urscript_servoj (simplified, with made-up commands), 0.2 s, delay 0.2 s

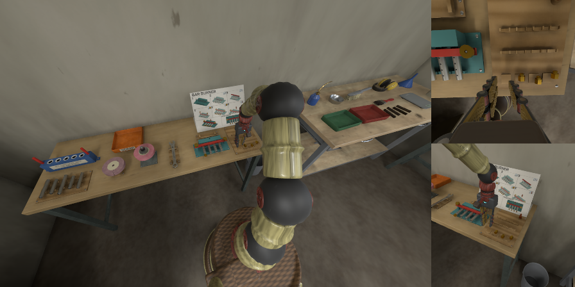R joints 23 16 32 87 1 44 -19, 567 -218 70, 0 1 -100, -8 -100 -1, 27. Torso joints 213. Camera 48 161 841, 58 -23 -78, -36 -93 0
servoj([0.3943, 0.2843, 0.5634, 1.5224, 0.0183, 0.7726, -0.3311])
rq_move(203)
set_torso([0.213])

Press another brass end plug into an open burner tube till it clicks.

servoj([0.4701, 0.3387, 0.5550, 1.4717, -0.0058, 0.7761, -0.3902])
